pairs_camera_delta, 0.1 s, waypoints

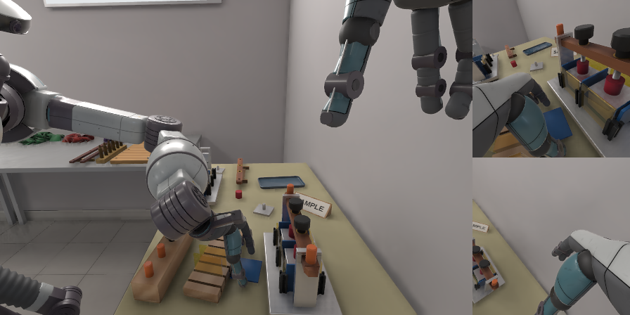R 153 -53 242, 2 95 32, 93 -14 35, 119, tips 21 -14 152, 30 130 154, 6 130 155. L 24 254 608, 35 91 23, -24 32 -92, 56, tips 22 -6 153, 22 -110 154, 9 -54 93. Base. Camera 461, -2 -95 -32

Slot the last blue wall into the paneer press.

R: position x=+0 y=+0 z=+0 rotation rx=+0.1 ry=+0.0 rz=+0.0 thumb thumb_x=+0 thumb_y=+0 thumb_z=+0 index index_x=+0 index_y=+0 index_z=+0 middle middle_x=+0 middle_y=+0 middle_z=+0 | L: position x=+0 y=+0 z=+0 grip=+1 thumb thumb_x=+0 thumb_y=-1 thumb_z=+0 index index_x=+0 index_y=-1 index_z=+0 middle middle_x=+0 middle_y=+0 middle_z=+0 | base forward=+0 left=+0 turn_left=+0.0
